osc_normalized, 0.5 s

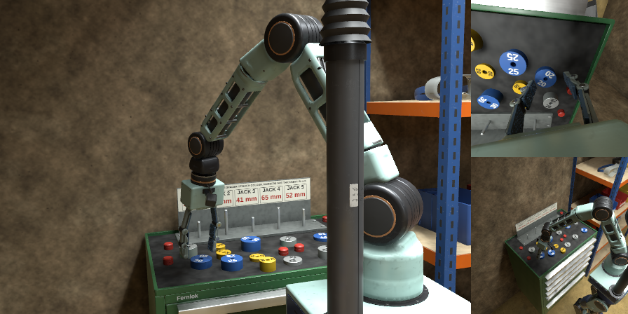R 461 273 58, 18 8 -98, -34 94 1, 70. Base. Camera -647 432 440, 96 -23 -13, -24 -97 -3

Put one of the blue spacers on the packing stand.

[0.026, -0.033, -0.019, 0.000, 0.002, -0.014, -0.01, 0.000, 0.000, 0.000]
